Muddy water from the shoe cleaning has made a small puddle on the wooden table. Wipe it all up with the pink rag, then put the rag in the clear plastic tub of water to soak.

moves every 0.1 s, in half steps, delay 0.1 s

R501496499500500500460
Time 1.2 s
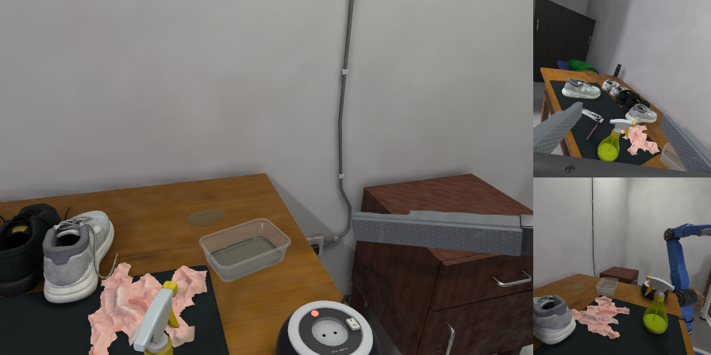C527 R511552306413520545540478589128

R496496510500500503460
R486496529499500507460
R476496546500502511500
R467496560502502513500
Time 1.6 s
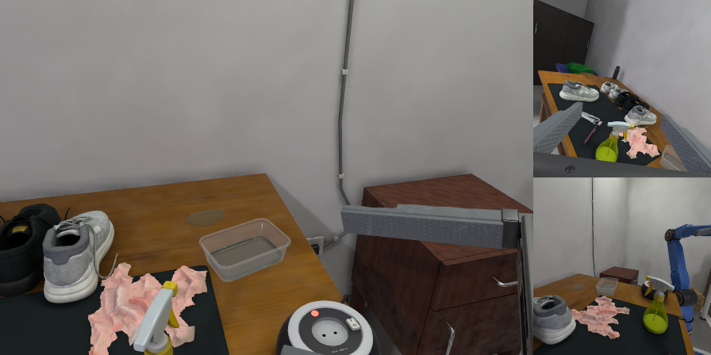C527 R509552311412518545541480589123

R462496569503502511460
R462498572504502510476
R462500569506502508500
R463502570506504506500
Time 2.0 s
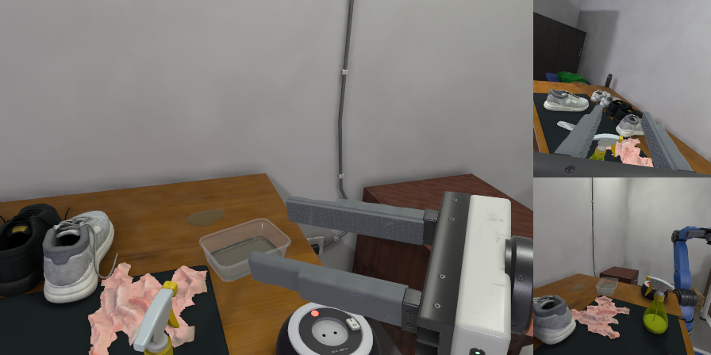C527 R500552326412510547544481588064

R462504569506502503500
R461506570504502501500
R461508570506500500500
R459512569506500497500
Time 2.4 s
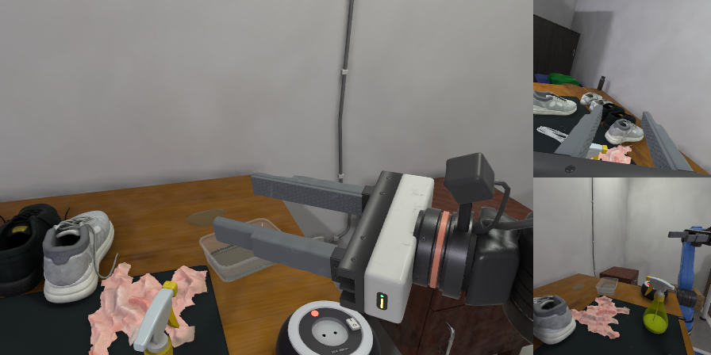C527 R491554341413507548546479586064

R458514570503500494500
R455518570501498493500
R454524572501496490500
R452530576500492486500
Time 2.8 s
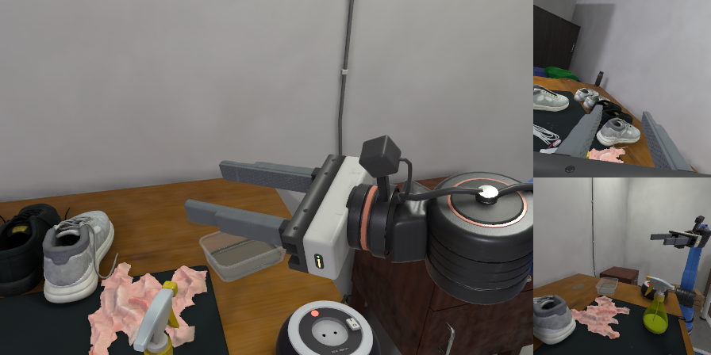C527 R481559357412510547543475587064

R448538580497490483500
R445546580494490480500
R445554578492488479500
R448560572490486476500
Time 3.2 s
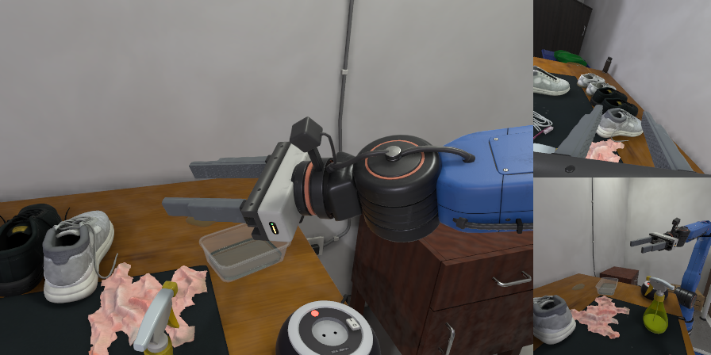C527 R469568374411524539532473591064

R451570566487484473500
R455578559485484472500
R457584553482484472500
R460588545482484472500
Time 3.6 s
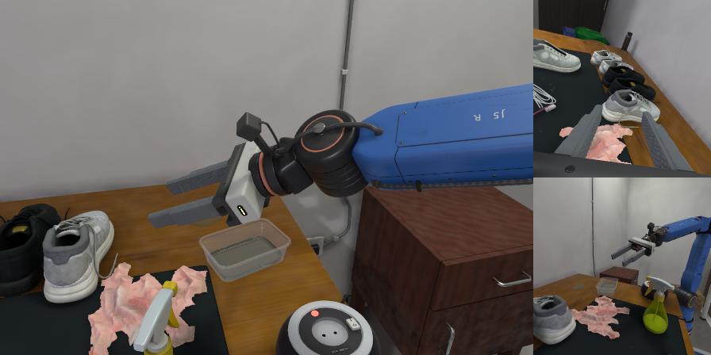C527 R459585388414545524516478596064

R464594538484486473500
R469600526485488475500
R474602519482490475500
R479602510484490476500
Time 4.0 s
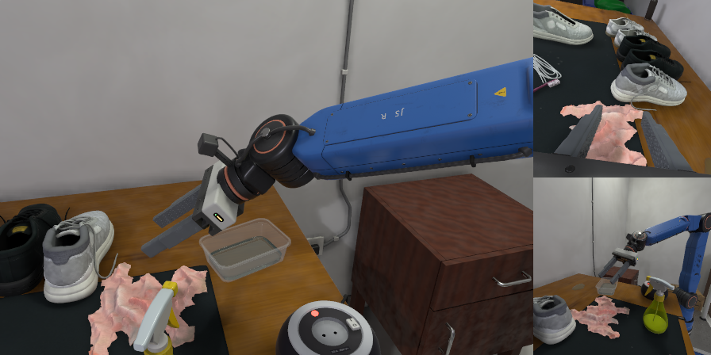C527 R451607396423563509502489599064

R483598503487492479500
R490578499490494485500
R494554497494498492500
R499528499496500496500
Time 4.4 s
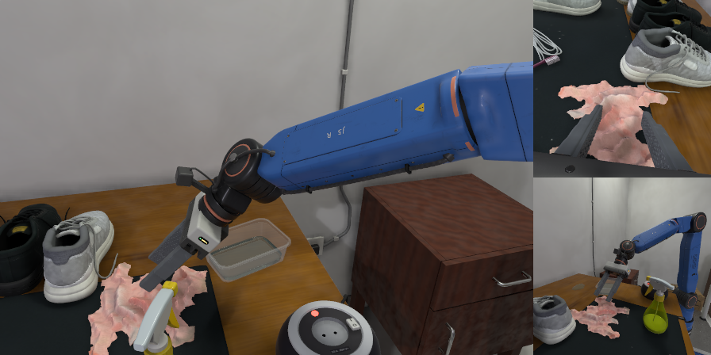C527 R447627397432573498496499600064

R500506497499500499500
R501496499
hold
hold
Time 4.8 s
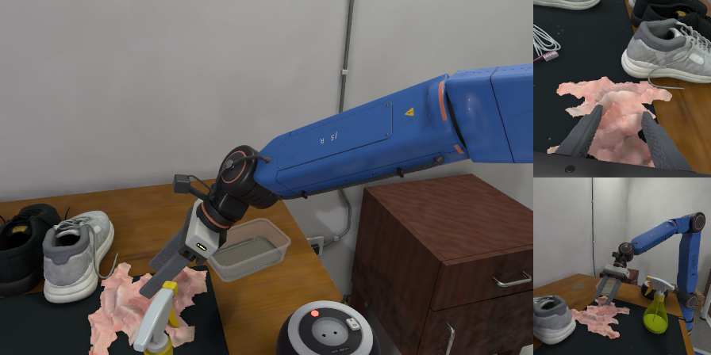C527 R447630397433574497496500600064

hold
hold
R504492498
hold
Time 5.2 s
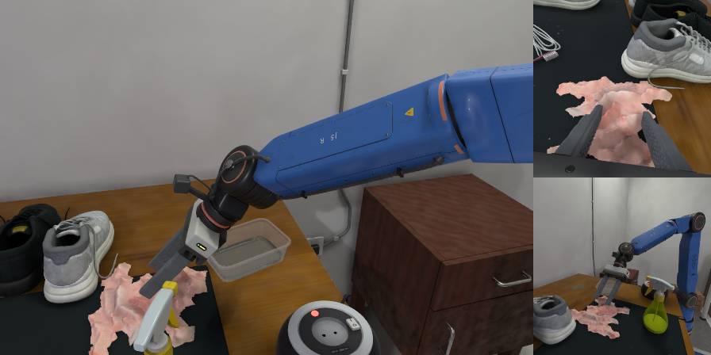C527 R447630397433574497496500600064

hold
hold
R491512495
R483528492
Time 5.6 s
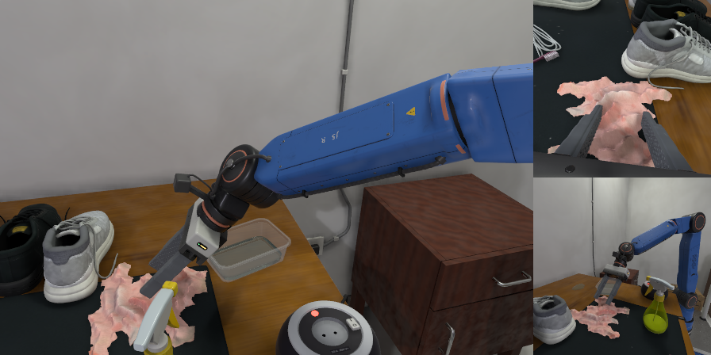C527 R447629397433574497496500600064

R487528493
R498516496
hold
R501498499
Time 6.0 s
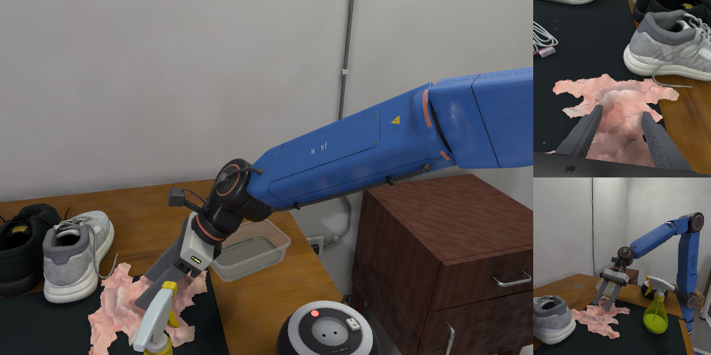C527 R445635396433574497496500600064

hold
hold
hold
hold
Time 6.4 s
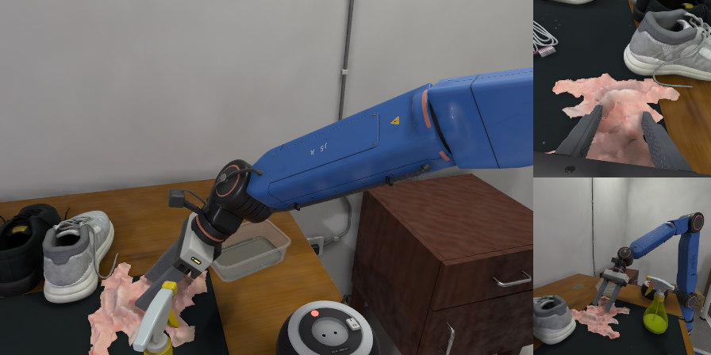C527 R445635396433574497496500600064

hold
hold
R503496500
R503496500500500500460
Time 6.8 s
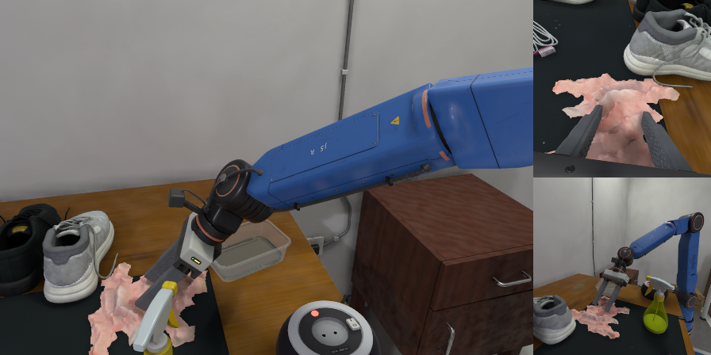C527 R445635396433574497496500600064

R503496500500500500460
R504496498500500500460
R504496498500500500460
R506494500500500500472
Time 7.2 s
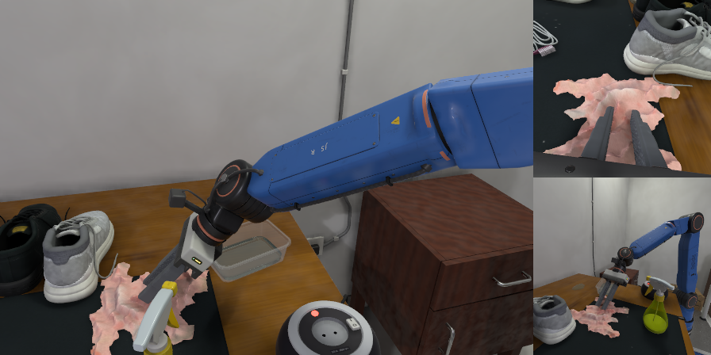C527 R445636396433574497496500600024

R506494500
hold
R504496498
R507496498
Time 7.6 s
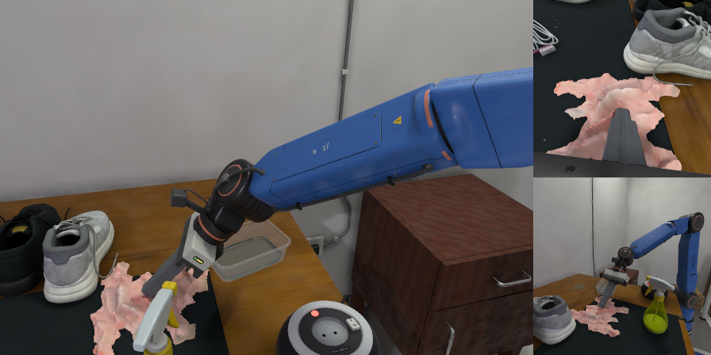C527 R446636396433574497496500600000

hold
hold
hold
hold
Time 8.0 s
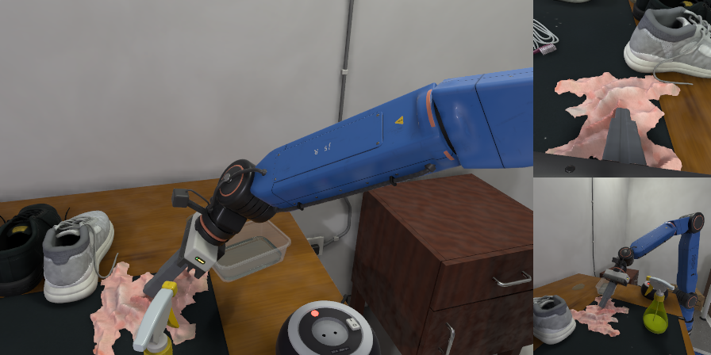C527 R446636396433574497496500600000

hold
hold
hold
hold
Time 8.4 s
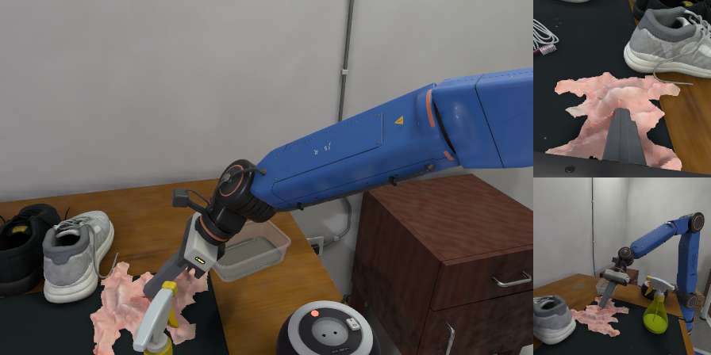C527 R446636396433574497496500600000

R501494499500500500540
R501488499500500500540
R500482500501500501540
R499482499501500501540
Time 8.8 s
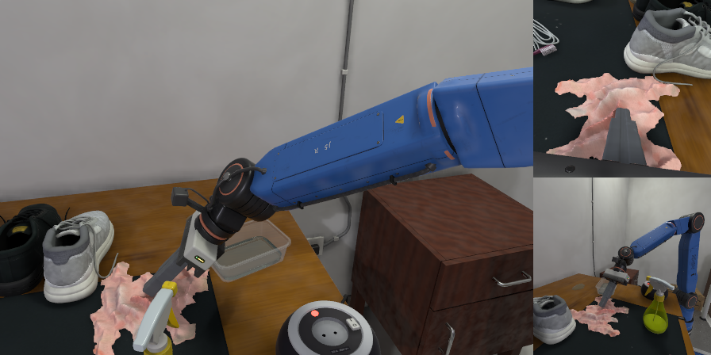C527 R446635396433574497496500600010

R499484499500500500524
R497492500
R497500500
R499508499
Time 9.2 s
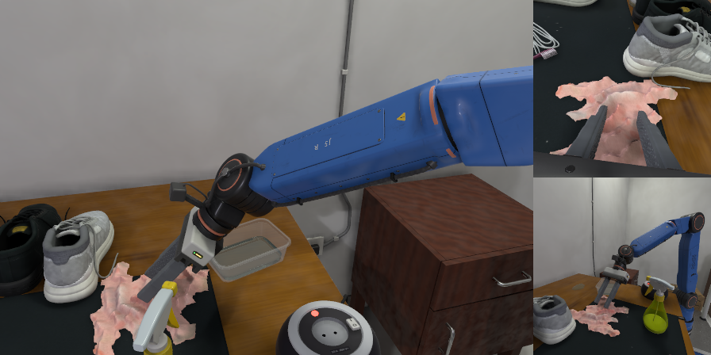C527 R445633396433574497496500600049

R501510499
R501510499
R501508499
hold
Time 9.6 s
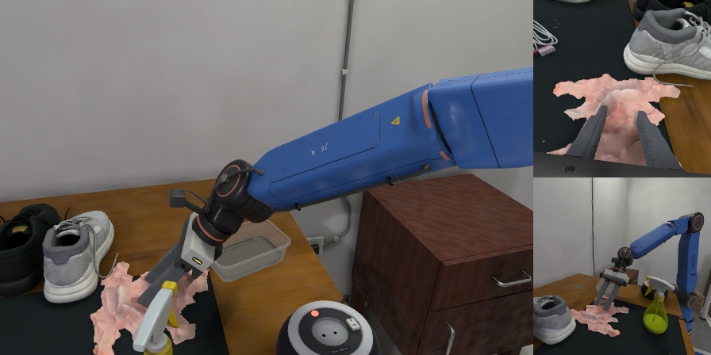C527 R445636396433574497496500600049

hold
hold
hold
hold
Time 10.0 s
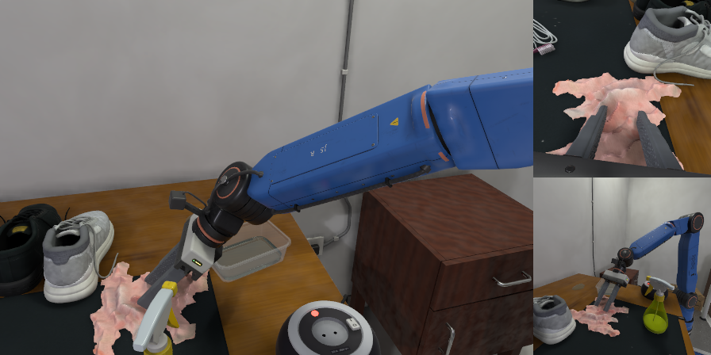C527 R445637396433574497496500600049

hold
R501498499
R501502499
R501506499
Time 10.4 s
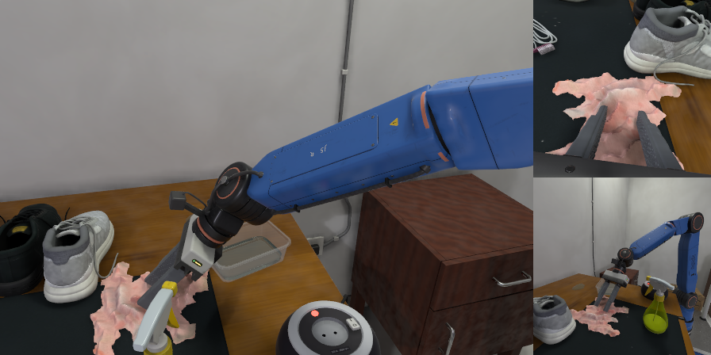C527 R445637396433574497496500600049

R503506500
R503506500
R501504499
R501502499
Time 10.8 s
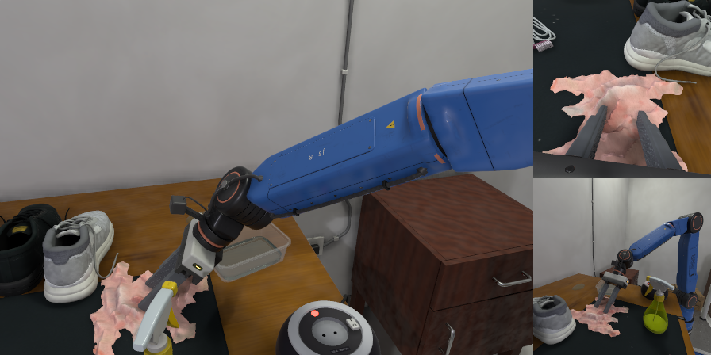C527 R445639396433574497496500600049

R501496499
hold
hold
hold
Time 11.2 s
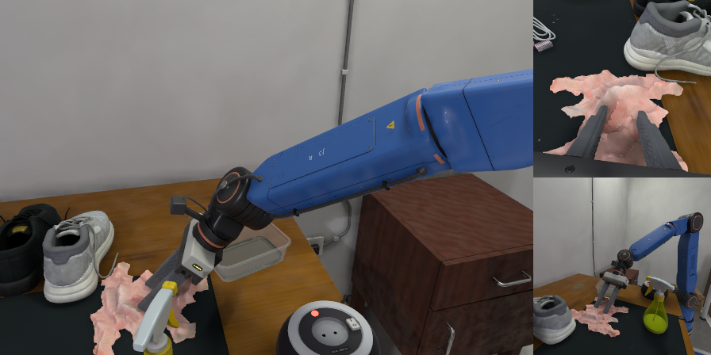C527 R445639396433574498496500600049

hold
hold
R504496498500500500490
R504496498500500500490
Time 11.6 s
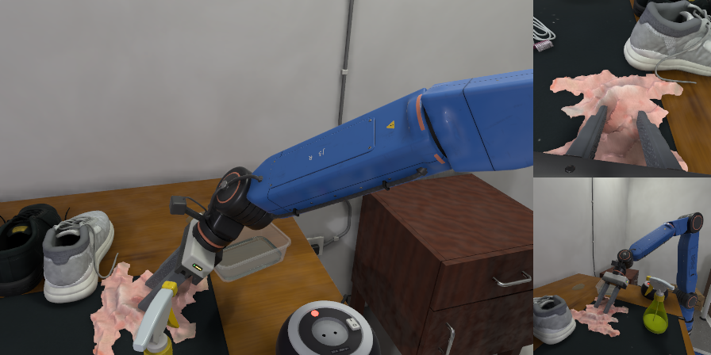C527 R445639396433574497496500600049

R506496500500500500490
R507496498
R507496498500500500490
R504496498500500500490
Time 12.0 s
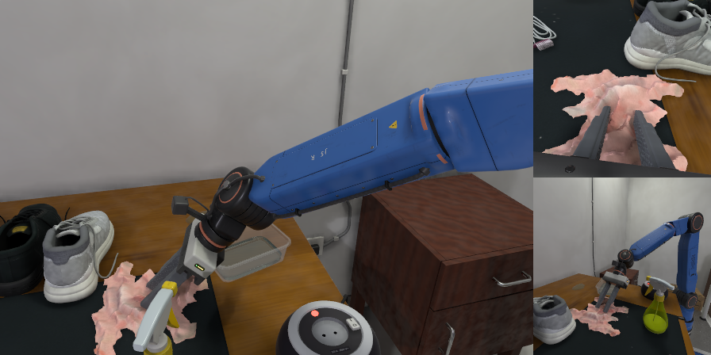C527 R446639396433574498496500600039

R504496498500500500490
R506496500
R506496500500500500490
R503496500500500500490
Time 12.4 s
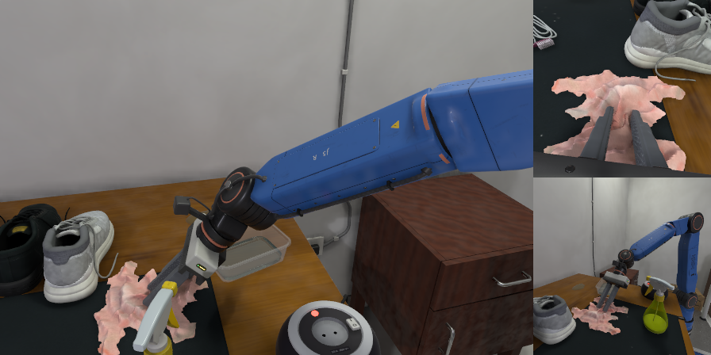C527 R447639396433574498496500600019

R501496499500500500491
R501496499500500500491
R501496499500500500495
R501496499500500500495
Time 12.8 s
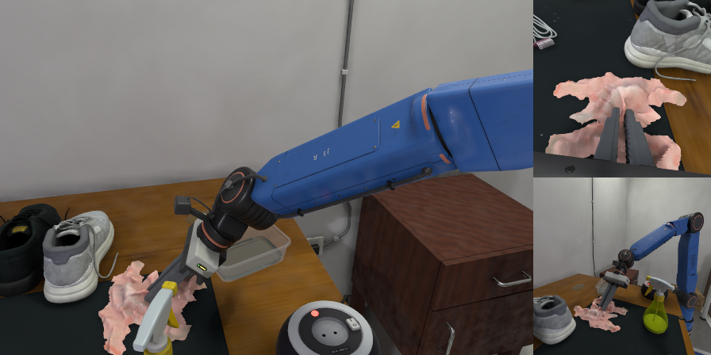C527 R447639396433574498496500600003

hold
hold
hold
R501476499
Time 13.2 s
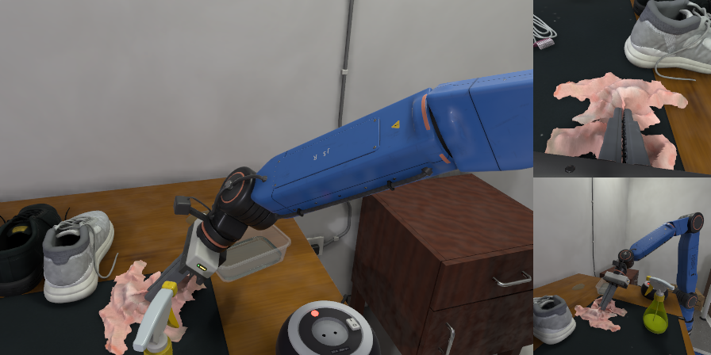C527 R447639396433574498496500600003

R501452499
R503426503
R503408508
R506398522500502500500
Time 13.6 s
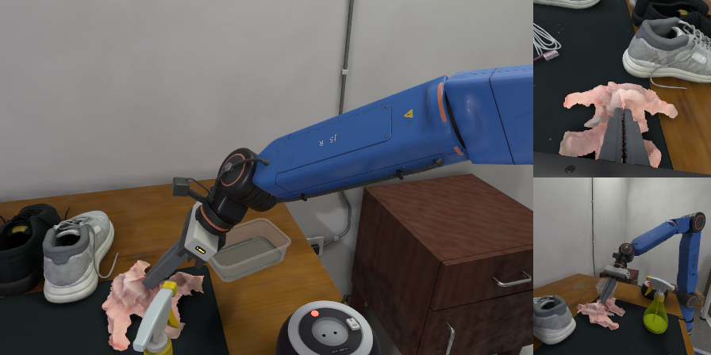C527 R447628397433574498496500600003

R508398535500506500500
R511406552500508500500
R514418566500508500500
R516434576500510500500
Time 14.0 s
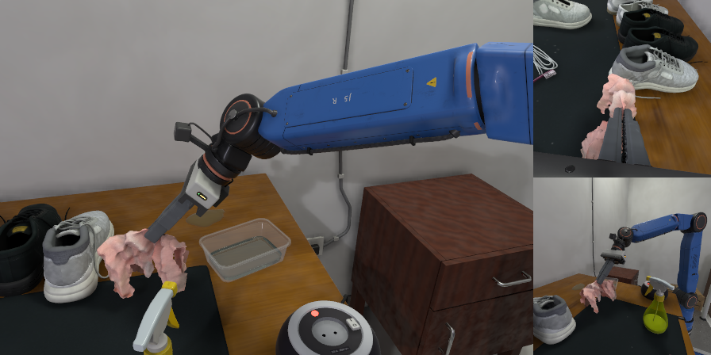C527 R449608406433574500500500600003

R516446576500510500500
R513462562501508501500
R511476544501506501500
R508486521
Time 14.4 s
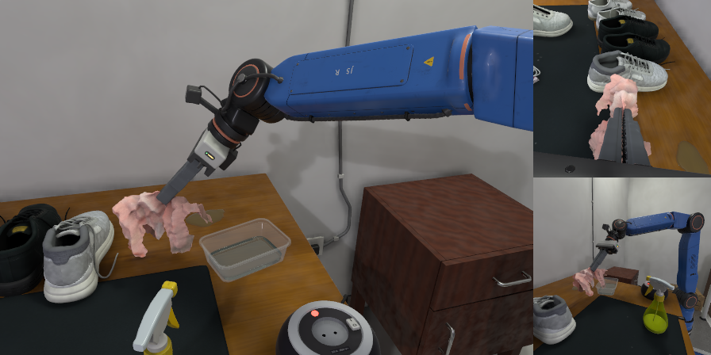C527 R452598421433574504507500600003

hold
hold
hold
R501496499
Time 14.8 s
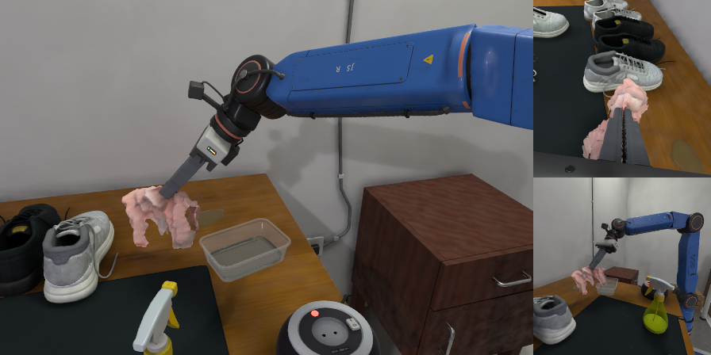C527 R452598422433574505507500600003

hold
hold
R506498522
R510502551
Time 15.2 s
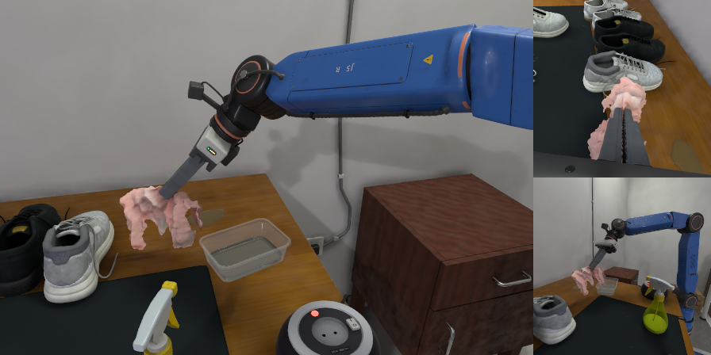C527 R452598423433574505507500600003

R513506579
R515506597
R517508607
R518510609
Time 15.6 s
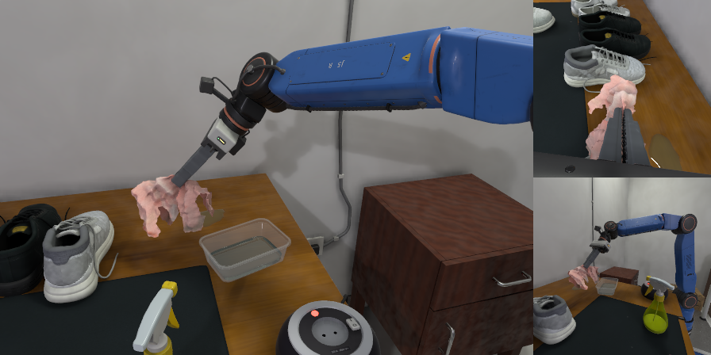C527 R455600441433574505507500600003

R518512606501502501500
R515518600
R513540587
R512568572
